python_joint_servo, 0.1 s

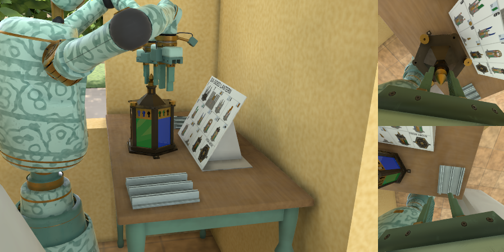R joints 148 65 -117 128 154 -114 85, 359 -280 1102, -1 -1 -100, 20 -98 0, 34. L joints 140 16 -121 108 147 -77 129, 419 54 1052, 0 -1 -100, 57 -82 1, 33. Torso joints 295. Base. Camera -42 -1388 1336, 38 88 -29, 92 -39 2
right.servo_j([2.577, 1.126, -2.034, 2.232, 2.692, -1.991, 1.485])
right.gripper.move(0.034)
left.servo_j([2.446, 0.287, -2.112, 1.891, 2.568, -1.340, 2.251])
left.gripper.move(0.033)
torso.move(0.295)
base.move(0.000, 0.000, 0.000)

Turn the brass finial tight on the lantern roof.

left.servo_j([2.340, 0.339, -1.988, 1.892, 2.506, -1.467, 1.855])
left.gripper.move(0.000)
